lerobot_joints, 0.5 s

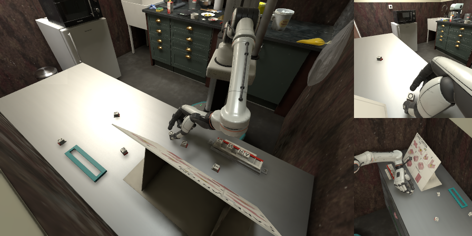R joints -7 60 59 -81 112 143, 730 -134 28, 29 -53 -80, -85 -52 4, 16, tips 22 40 177, 22 93 178, 9 62 105, -14 57 94, -30 55 84. Torso joints 512. Base. Camera 1152 39 585, -65 -24 -72, -34 94 1
{"j1.pos": -7.0, "j2.pos": 60.0, "j3.pos": 59.1, "j4.pos": -80.8, "j5.pos": 111.7, "j6.pos": 142.8, "grip.pos": 12, "thumb_x.pos": 21.8, "thumb_y.pos": 39.9, "thumb_z.pos": 176.5, "index_x.pos": 21.9, "index_y.pos": 93.3, "index_z.pos": 178.3, "middle_x.pos": 9.3, "middle_y.pos": 61.8, "middle_z.pos": 105.3, "ring_x.pos": -14.0, "ring_y.pos": 57.0, "ring_z.pos": 93.7, "little_x.pos": -30.2, "little_y.pos": 55.4, "little_z.pos": 84.4, "t1.pos": 511.8, "forward.pos": 0.0, "left.pos": 0.0, "turn_left.pos": 0.0}

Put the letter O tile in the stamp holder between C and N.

{"j1.pos": -7.0, "j2.pos": 60.3, "j3.pos": 59.2, "j4.pos": -80.5, "j5.pos": 111.2, "j6.pos": 143.2, "grip.pos": 3, "thumb_x.pos": 21.3, "thumb_y.pos": 47.4, "thumb_z.pos": 176.6, "index_x.pos": 22.6, "index_y.pos": 82.1, "index_z.pos": 178.4, "middle_x.pos": 9.2, "middle_y.pos": 61.9, "middle_z.pos": 105.6, "ring_x.pos": -14.1, "ring_y.pos": 57.3, "ring_z.pos": 93.2, "little_x.pos": -29.8, "little_y.pos": 55.3, "little_z.pos": 84.3, "t1.pos": 511.8, "forward.pos": 0.0, "left.pos": 0.0, "turn_left.pos": 0.0}
